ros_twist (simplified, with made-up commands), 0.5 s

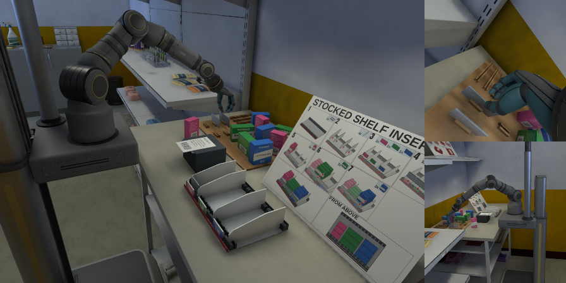R 610 168 75, 0 -1 -100, 100 0 0, 14, tips 12 26 104, 18 53 105, 3 53 106. Base. Camera 45 -867 495, 40 81 -44, 90 -43 3

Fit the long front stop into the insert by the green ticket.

twist: {linear: {x: 0.000, y: 0.000, z: -0.031}, angular: {x: 0.01, y: -0.01, z: 0.00}}
gripper: {position: 0.003}
thumb: {thumb_x: 0.000, thumb_y: 0.011, thumb_z: 0.000}
index: {index_x: 0.000, index_y: -0.011, index_z: 0.000}
middle: {middle_x: 0.000, middle_y: -0.016, middle_z: -0.001}
cmd_vel: {linear: {x: 0.000, y: 0.000}, angular: {z: 0.000}}
